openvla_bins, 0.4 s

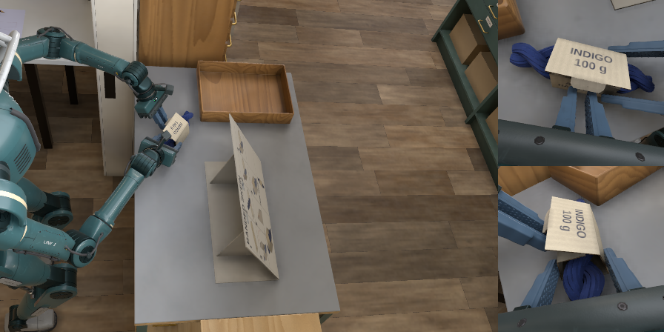R -263 -80 1707, 22 -38 90, 91 40 -6, 60. L -283 -141 1718, 31 67 67, -40 73 -55, 13. Base. Camera 1448, 19 -53 -83

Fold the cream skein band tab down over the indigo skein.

128 128 128 128 128 128 121 132 122 117 126 133 125 30 128 128 128
